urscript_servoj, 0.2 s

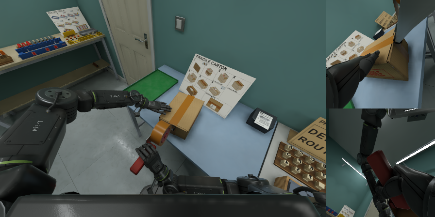R joints 13 25 -89 103 -125 -59 131, 285 103 1042, 70 71 -8, 7 5 100, 0, tips 13 36 102, 18 40 105, 4 34 101, -10 37 99, -23 50 91. L joints 78 26 -116 72 -34 27 102, 540 34 938, 4 -16 -99, -15 98 -16, 25, tips 47 -88 62, 23 -120 81, 4 -129 85, -14 -121 83, -34 -103 72. Torso joints 866. Base. Head 0 52. Camera 124 -1 1529, 62 0 -79, 0 -100 0
servoj([0.2344, 0.4377, -1.5506, 1.8053, -2.1781, -1.0234, 2.2882]) # right
rq_move(255) # right
set_thumb([0.013, 0.036, 0.102]) # right
set_index([0.018, 0.040, 0.105]) # right
set_middle([0.004, 0.034, 0.101]) # right
set_ring([-0.010, 0.037, 0.099]) # right
set_little([-0.023, 0.050, 0.091]) # right
servoj([1.3683, 0.4568, -2.0297, 1.2592, -0.5941, 0.4670, 1.7766]) # left
rq_move(177) # left
set_thumb([0.047, -0.088, 0.062]) # left
set_index([0.023, -0.120, 0.081]) # left
set_middle([0.004, -0.129, 0.085]) # left
set_ring([-0.014, -0.121, 0.083]) # left
set_little([-0.034, -0.103, 0.072]) # left
set_torso([0.866])
set_base([0.000, 0.000, 0.0000])
set_head([-0.0012, 0.9086])

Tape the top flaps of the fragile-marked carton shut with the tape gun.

servoj([0.1662, 0.5054, -1.3904, 2.1477, -1.8537, -0.8043, 2.0560]) # right
set_thumb([0.016, 0.066, 0.084]) # right
set_index([0.014, 0.015, 0.088]) # right
set_middle([0.004, 0.031, 0.099]) # right
set_little([-0.023, 0.051, 0.091]) # right
servoj([1.4490, 0.4420, -2.1013, 1.2903, -0.6062, 0.4682, 1.8690]) # left
rq_move(224) # left
set_thumb([0.047, -0.087, 0.062]) # left
set_index([0.023, -0.118, 0.084]) # left
set_middle([0.000, -0.101, 0.106]) # left
set_ring([-0.014, -0.121, 0.082]) # left
set_head([0.0010, 0.9087])
